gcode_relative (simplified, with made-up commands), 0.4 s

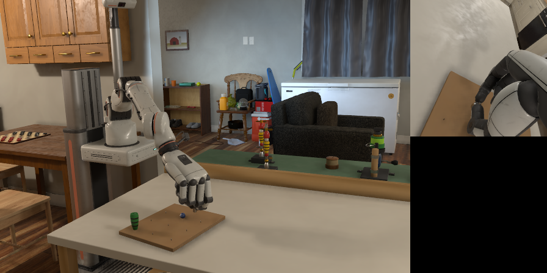R 751 -501 41, -1 1 -100, 97 -25 -1, 0, tips 24 52 155, 26 78 157, 9 63 94, -14 59 84, -31 58 76. Base. Camera 1369 -1549 535, -47 86 -21, 88 47 -3

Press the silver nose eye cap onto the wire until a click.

G91 G1 X-5.6 Y55.4 Z55.0 A-0.1 B-0.3 C-5.6 S0.2
